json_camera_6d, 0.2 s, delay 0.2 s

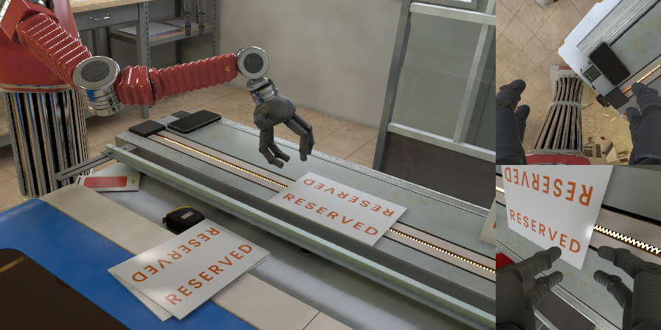R 107 -21 1199, 43 87 26, -83 27 48, 44, tips 19 -28 147, 18 32 145, -18 28 147, -18 -29 147. L -156 -402 1484, -5 88 47, 13 47 -87, 126, tips 18 74 147, 18 -74 147, -18 -74 147, -18 74 147. Camera 1529, 4 -88 -47
{"right": {"position": [0.107, -0.021, 1.199], "rotation": [-0.351, 0.422, -0.836, -0.832, 0.269, 0.485], "gripper": 0.044, "thumb": [0.019, -0.028, 0.147], "index": [0.018, 0.032, 0.145], "middle": [-0.018, 0.028, 0.147], "ring": [-0.018, -0.029, 0.147]}, "left": {"position": [-0.156, -0.402, 1.484], "rotation": [0.990, -0.020, 0.138, 0.132, 0.468, -0.874], "gripper": 0.126, "thumb": [0.018, 0.074, 0.147], "index": [0.018, -0.074, 0.147], "middle": [-0.018, -0.074, 0.147], "ring": [-0.018, 0.074, 0.147]}}

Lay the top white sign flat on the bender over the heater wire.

{"right": {"position": [0.086, -0.082, 1.188], "rotation": [-0.350, 0.424, -0.835, -0.833, 0.266, 0.485], "gripper": 0.040, "thumb": [0.019, -0.028, 0.147], "index": [0.018, 0.028, 0.146], "middle": [-0.018, 0.028, 0.146], "ring": [-0.018, -0.029, 0.147]}, "left": {"position": [-0.156, -0.402, 1.484], "rotation": [0.990, -0.022, 0.137, 0.132, 0.468, -0.874], "gripper": 0.126, "thumb": [0.018, 0.074, 0.147], "index": [0.018, -0.074, 0.147], "middle": [-0.018, -0.074, 0.147], "ring": [-0.018, 0.074, 0.147]}}
